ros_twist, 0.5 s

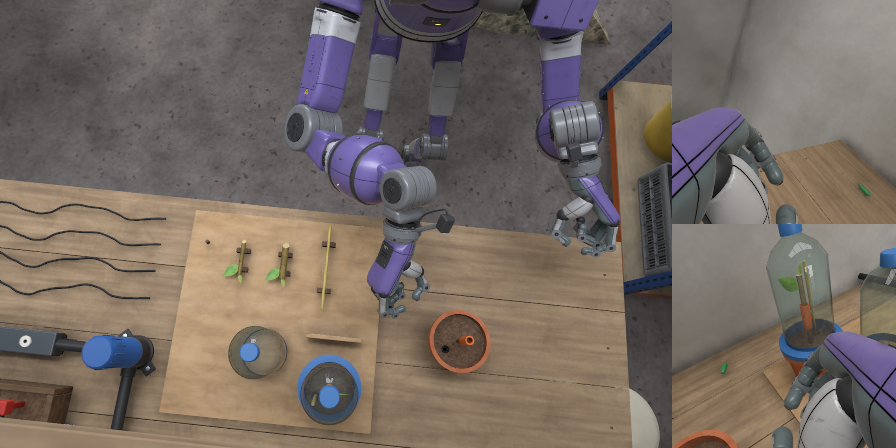R 678 -29 1001, 46 53 -71, 71 -71 -7, 9, tips 17 30 106, 18 64 107, 6 43 73, -10 40 65. L 557 248 1031, 77 -28 -57, -35 -94 0, 11, tips 17 -29 107, 17 -65 108, 6 -44 74, -10 -40 66. Base. Camera 772 -166 1859, -26 -1 -97, -10 100 1

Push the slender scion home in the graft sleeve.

right_twist: {linear: {x: -0.079, y: -0.211, z: -0.033}, angular: {x: -0.07, y: 0.33, z: -0.39}}
right_gripper: {position: 0.009}
right_thumb: {thumb_x: 0.000, thumb_y: 0.000, thumb_z: 0.000}
right_index: {index_x: 0.000, index_y: 0.002, index_z: 0.000}
right_middle: {middle_x: 0.000, middle_y: 0.000, middle_z: 0.000}
right_ring: {ring_x: 0.000, ring_y: 0.000, ring_z: 0.000}
left_twist: {linear: {x: 0.000, y: 0.000, z: 0.000}, angular: {x: 0.00, y: 0.00, z: 0.00}}
left_gripper: {position: 0.011}
left_thumb: {thumb_x: 0.000, thumb_y: 0.000, thumb_z: 0.000}
left_index: {index_x: 0.000, index_y: 0.000, index_z: 0.000}
left_middle: {middle_x: 0.000, middle_y: 0.000, middle_z: 0.000}
left_ring: {ring_x: 0.000, ring_y: 0.000, ring_z: 0.000}
cmd_vel: {linear: {x: 0.000, y: 0.000}, angular: {z: 0.000}}
